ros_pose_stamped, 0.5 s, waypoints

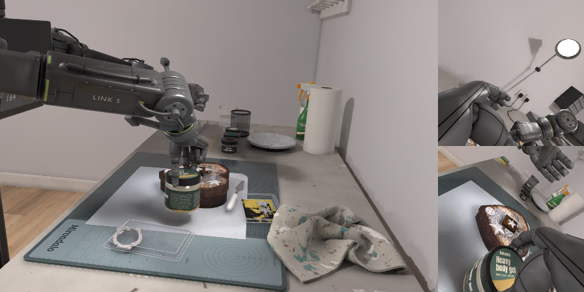R 576 -182 112, 0 0 -100, 17 99 0, 65, tips 13 -1 104, 21 77 105, 5 77 105, -9 36 47, -18 35 42. L 532 -3 249, -8 -100 0, -100 8 0, 81, tips 12 11 103, 18 -89 104, 3 -89 105, -11 -90 102, -24 -88 85. Camera 720 -884 397, -10 95 -29, 99 12 5
right_pose: {position: {x: 0.5757, y: -0.1815, z: 0.1122}, orientation: {x: -0.086, y: -0.996, z: 0.001, w: 0.002}}
right_gripper: {position: 0.0652}
right_thumb: {thumb_x: 0.0127, thumb_y: -0.0008, thumb_z: 0.1043}
right_index: {index_x: 0.0206, index_y: 0.0767, index_z: 0.1053}
right_middle: {middle_x: 0.0049, middle_y: 0.0773, middle_z: 0.1055}
right_ring: {ring_x: -0.0085, ring_y: 0.0364, ring_z: 0.0468}
right_little: {little_x: -0.0183, little_y: 0.0352, little_z: 0.0425}
left_pose: {position: {x: 0.5316, y: -0.0030, z: 0.2487}, orientation: {x: 0.479, y: -0.522, z: 0.479, w: 0.519}}
left_gripper: {position: 0.0806}
left_thumb: {thumb_x: 0.0124, thumb_y: 0.0108, thumb_z: 0.1031}
left_index: {index_x: 0.0177, index_y: -0.0888, index_z: 0.1039}
left_middle: {middle_x: 0.0031, middle_y: -0.0893, middle_z: 0.1049}
left_ring: {ring_x: -0.0109, ring_y: -0.0901, ring_z: 0.1022}
left_little: {little_x: -0.0239, little_y: -0.0875, little_z: 0.0854}

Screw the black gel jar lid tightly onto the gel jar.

right_pose: {position: {x: 0.5765, y: -0.1817, z: 0.0917}, orientation: {x: 0.018, y: -1.000, z: 0.000, w: -0.002}}
right_gripper: {position: 0.0500}
right_thumb: {thumb_x: 0.0139, thumb_y: 0.0372, thumb_z: 0.0993}
right_index: {index_x: 0.0185, index_y: 0.0547, index_z: 0.1034}
right_middle: {middle_x: 0.0049, middle_y: 0.0574, middle_z: 0.1016}
right_ring: {ring_x: -0.0086, ring_y: 0.0366, ring_z: 0.0467}
right_little: {little_x: -0.0180, little_y: 0.0352, little_z: 0.0424}
left_pose: {position: {x: 0.5314, y: -0.0029, z: 0.2490}, orientation: {x: 0.478, y: -0.522, z: 0.479, w: 0.519}}
left_thumb: {thumb_x: 0.0125, thumb_y: 0.0107, thumb_z: 0.1032}
left_ring: {ring_x: -0.0108, ring_y: -0.0900, ring_z: 0.1023}
